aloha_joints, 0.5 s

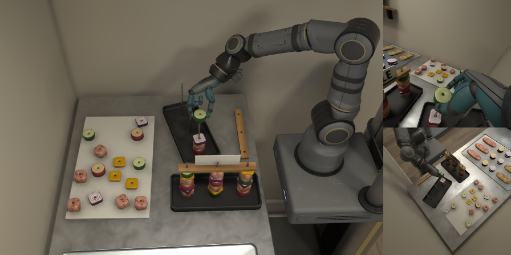R joints 2 -5 -29 125 53 48 -51, 425 -59 174, 3 50 -87, 100 -5 0, 20, tips 12 17 104, 12 61 105, 5 38 53. Torso joints 533. Base. Camera 486 774 1055, -3 -66 -75, -100 3 1
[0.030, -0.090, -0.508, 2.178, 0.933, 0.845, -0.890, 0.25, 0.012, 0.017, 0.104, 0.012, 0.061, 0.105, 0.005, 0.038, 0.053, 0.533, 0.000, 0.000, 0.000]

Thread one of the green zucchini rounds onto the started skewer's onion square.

[0.028, -0.068, -0.514, 2.192, 0.970, 0.833, -0.935, 0.06, 0.014, 0.030, 0.101, 0.014, 0.047, 0.102, 0.005, 0.038, 0.053, 0.533, 0.000, 0.000, 0.000]
